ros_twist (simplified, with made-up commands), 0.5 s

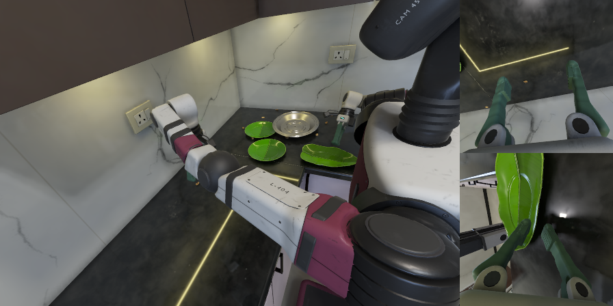R 161 -556 43, 16 63 -76, -18 -73 -65, 21. L 545 -34 226, 0 0 -100, 0 100 0, 100. Camera 163 363 642, 45 -68 -58, -88 -45 -15

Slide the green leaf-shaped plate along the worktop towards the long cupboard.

right_twist: {linear: {x: 0.003, y: 0.024, z: -0.019}, angular: {x: 0.09, y: -0.03, z: 0.08}}
right_gripper: {position: 0.021}
left_twist: {linear: {x: 0.000, y: 0.000, z: 0.000}, angular: {x: 0.00, y: 0.00, z: 0.00}}
left_gripper: {position: 0.100}
